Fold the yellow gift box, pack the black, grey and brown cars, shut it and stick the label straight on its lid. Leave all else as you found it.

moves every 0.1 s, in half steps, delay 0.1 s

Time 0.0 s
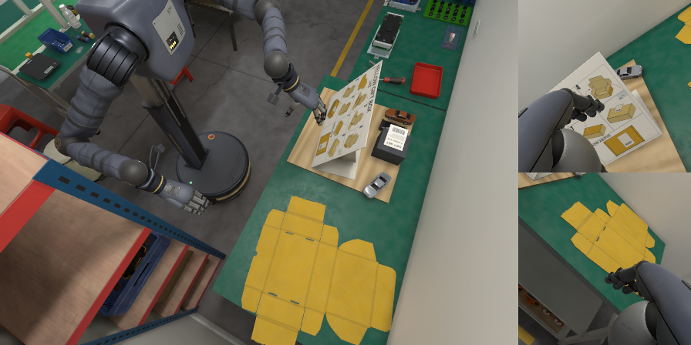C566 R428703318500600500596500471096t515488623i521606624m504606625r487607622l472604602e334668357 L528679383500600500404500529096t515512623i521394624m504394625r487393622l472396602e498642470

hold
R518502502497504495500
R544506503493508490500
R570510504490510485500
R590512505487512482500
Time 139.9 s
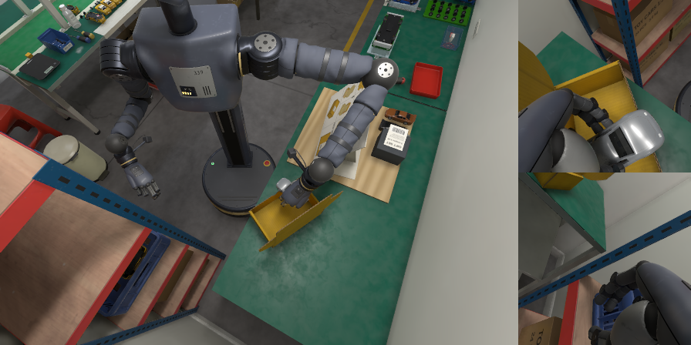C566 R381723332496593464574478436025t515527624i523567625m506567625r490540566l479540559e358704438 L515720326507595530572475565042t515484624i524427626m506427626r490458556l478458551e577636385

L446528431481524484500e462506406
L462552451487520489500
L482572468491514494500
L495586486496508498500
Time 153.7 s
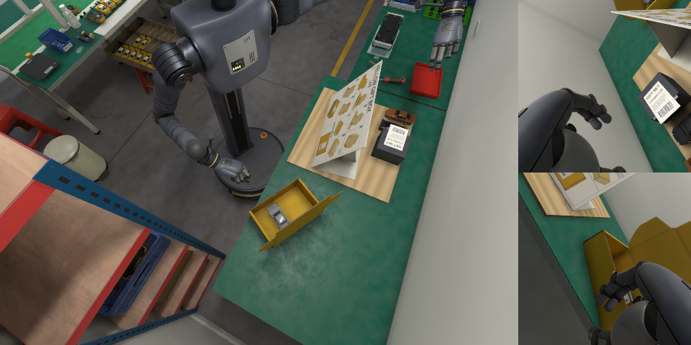C566 R467733347519593469597478495025t515527624i523567625m506567625r490540566l479540559e383713417 L651673435528592473547511587055t515488624i524418625m506418625r490459566l479460559e588638512

R500526500e499540496 L500526500e500538500
Re499524496 L499510498
hold
hold
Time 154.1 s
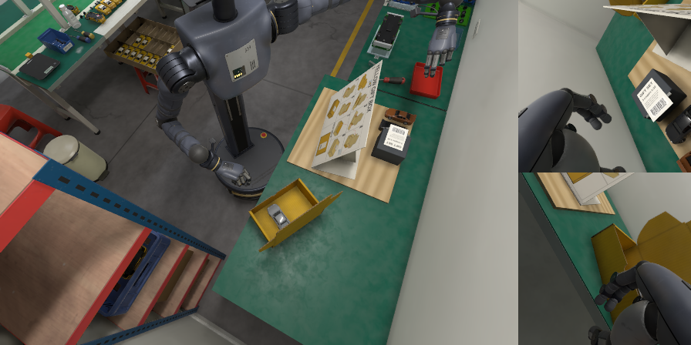C566 R467739347519593469597478495025t515527624i523567625m506567625r490540566l479540559e383720416 L651680435528592473547511587055t515488624i524418625m506418625r490459566l479460559e588645512

hold
R500502500
L500506500t500505500i500495500m500495500
L503526498t500511500i500488500m500489500
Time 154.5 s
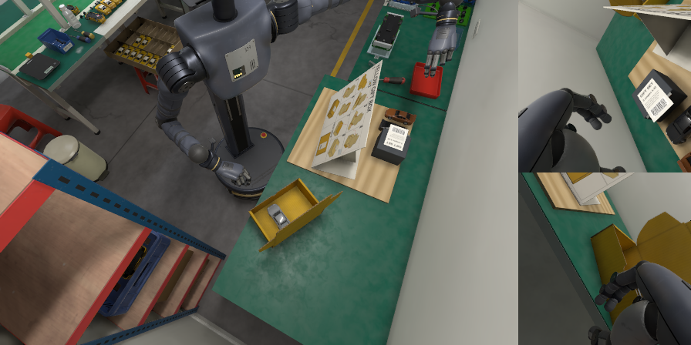C566 R467739347519593469597478495025t515527624i523567625m506567625r490540566l479540559e383720416 L651679435528592473547511587055t515488624i524418625m506418625r490459566l479460559e588645512

L506548498498502501500
L508570497497504502500
R500500500 L508586494
L508592494500502503500m500499500
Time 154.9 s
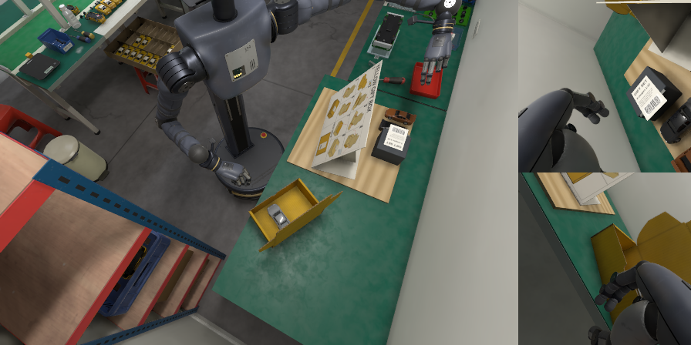C566 R467739347519593469597478495025t515527624i523567625m506567625r490540566l479540559e383720416 L652689434527592471548513587076t515499624i524407625m506408626r490459566l479460559e588647510

L507594495
L502594496
L498594497503500498500
L496592498
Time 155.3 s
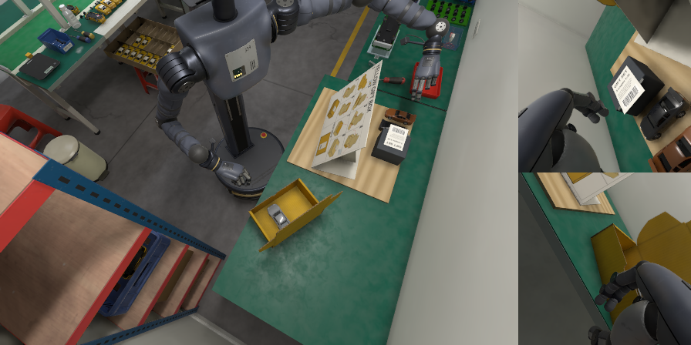C566 R467739347519593469597478495025t515527624i523567625m506567625r490540566l479540559e383720416 L653710433525592471549514586078t515500624i524406625m506407626r490459566l479460559e590651505

L498588497502498496500
L498576497
L498558497e497536490
L499530498e498524494
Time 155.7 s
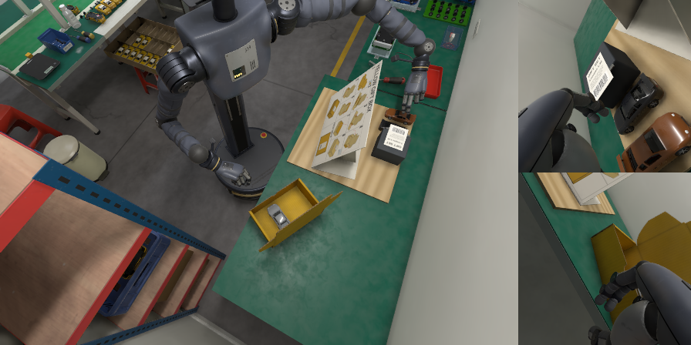C566 R467739347519593469597478495025t515527624i523567625m506567625r490540566l479540559e383720416 L652728433527592473549511587078t515500624i524406625m506407626r490459566l479460559e591657501

hold
L500498500499500498500
hold
hold
